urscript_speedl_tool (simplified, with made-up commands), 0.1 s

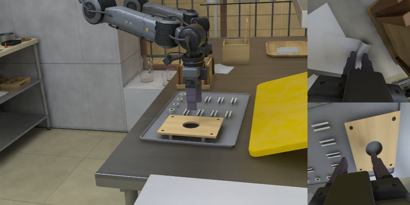R 100 436 1179, 0 100 0, -32 0 -95, 62. L 191 510 1812, 0 100 0, -88 0 -48, 19. Base. Camera 523, -2 34 94, 100 7 0

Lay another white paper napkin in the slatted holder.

right: speedl(in_tool([0.000, 0.000, 0.000, 0.00, 0.00, 0.00]), a=5)
right: rq_move(87)
left: speedl(in_tool([0.000, 0.000, 0.000, 0.00, 0.00, 0.00]), a=5)
left: rq_move(254)
set_base([0.000, 0.000, 0.00])
